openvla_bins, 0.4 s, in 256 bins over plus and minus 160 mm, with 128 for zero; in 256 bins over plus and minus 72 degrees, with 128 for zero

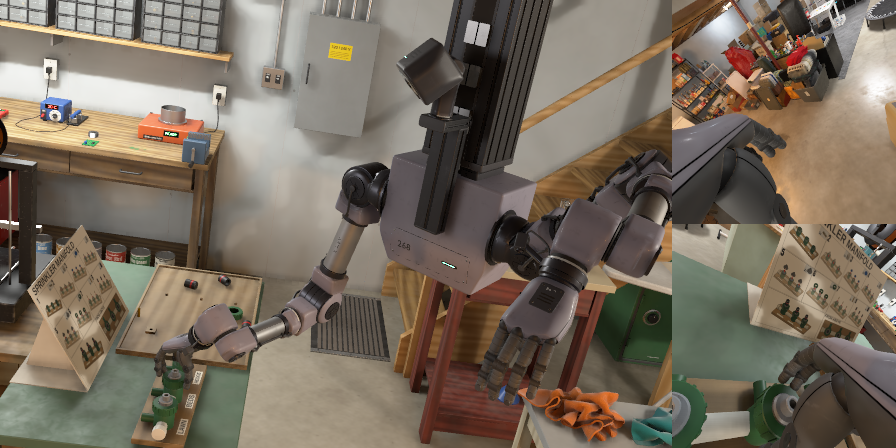R -399 377 1834, -15 92 36, -82 -32 47, 67, tips 15 6 124, 24 88 125, 5 88 125, -11 40 66, -27 38 59. L 236 202 1022, -16 92 36, 62 -19 76, 96, tips 15 12 123, 26 -105 124, 5 -106 125, -16 -106 122, -40 -102 103. Base. Camera 1148, 16 -92 -36

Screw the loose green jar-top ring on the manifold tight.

129 128 128 141 53 99 179 128 128 128 128 128 128 128 128 128 128 128 128 128 128 128 128 128 128 128 128 128 255 128 128 128 128 128 128 128 128 128 128 128 128 128 128 128 128 128 128
